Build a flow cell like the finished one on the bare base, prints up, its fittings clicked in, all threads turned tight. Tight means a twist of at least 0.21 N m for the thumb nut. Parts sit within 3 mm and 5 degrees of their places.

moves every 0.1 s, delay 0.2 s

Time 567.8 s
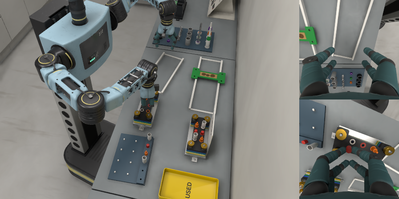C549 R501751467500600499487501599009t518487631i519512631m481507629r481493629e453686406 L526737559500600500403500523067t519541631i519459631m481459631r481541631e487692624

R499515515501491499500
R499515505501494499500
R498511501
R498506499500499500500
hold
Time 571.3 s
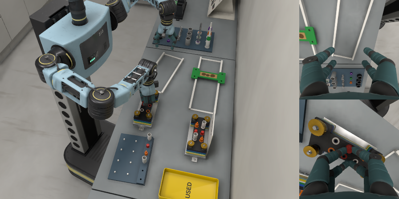C549 R501760477500600500472500596006t518490629i519512631m481505627r481495628e460691414 L526737559500600500403500523067t519541631i519459631m481459631r481541631e487693624

hold
hold
R498512499
hold
hold
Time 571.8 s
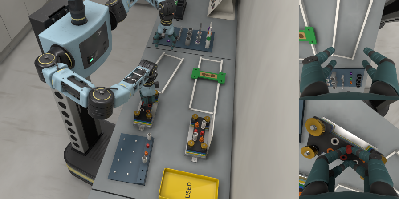C549 R501761477499600500472500596005t519489628i519510630m481504627r481495628e460691415 L525736560500600500403500523067t519541631i519459631m481459631r481541631e487692624

R498508499
R498504499
R498500499
R498497499
R498497499
R498497499
hold
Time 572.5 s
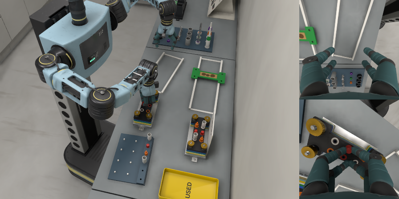C549 R501761477499600500472500596005t519489628i519511630m481504627r481495628e460691414 L526737559500600500403500523067t519541631i519459631m481459631r481541631e487693624

hold
Rt500519490i500470481m500476483r500524483
R498499499t500500499i500500499m500501500r500501500
Rt500498500i500502500m500502500r500498500
R498498499t500496500i500503500m500504500r500496500
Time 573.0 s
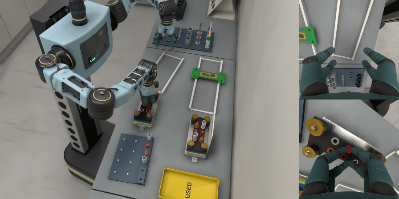C549 R501761477500600500472500596007t519488629i519511630m481505628r481495628e460691414 L526736559500600500403500523067t519541631i519459631m481459631r481541631e487693624

R499488497i500502500
R499478493500499500500
R500472482500498500500t500502500
R500473469t500501501i500502500m500505501r500495501e484483482
R501481454500498500500t500498501i500503500m500507502r500492502
